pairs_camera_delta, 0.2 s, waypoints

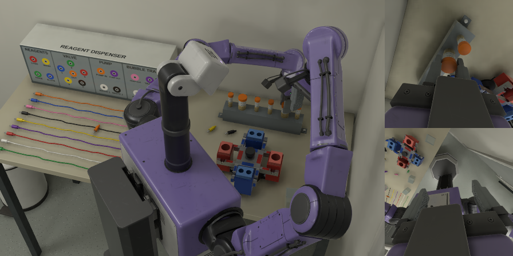R 274 -23 1191, 2 69 73, 50 62 -60, 94. L 338 -80 1863, 2 69 73, 11 72 -69, 31. Base. Camera 1414, -2 -69 -72

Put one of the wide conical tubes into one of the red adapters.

R: position x=+0 y=+0 z=+0 | L: position x=+0 y=-10 z=-12 rotation rx=+0.3 ry=-0.4 rz=-0.1 grip=-8 | base forward=+0 left=+0 turn_left=+0.0
